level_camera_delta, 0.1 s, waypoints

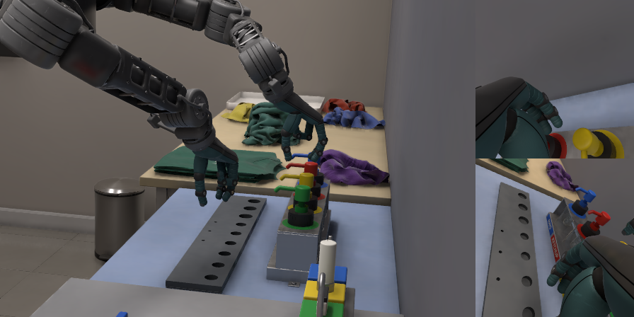R -34 417 1412, 0 100 0, 65 0 76, 41, tips 15 19 124, 24 74 125, 6 75 125, -10 40 66. L 148 342 1495, -4 100 4, -94 -3 -33, 41, tips 15 -18 124, 24 -74 125, 6 -75 125, -10 -40 66. Base. Camera 559, 1 23 97, 100 -4 0

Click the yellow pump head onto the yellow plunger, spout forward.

R500500500500498500501t500500500i500500500m500500500r500500500 L481500524499526500501t500500500i500500500m500500500r500500500 B500500500
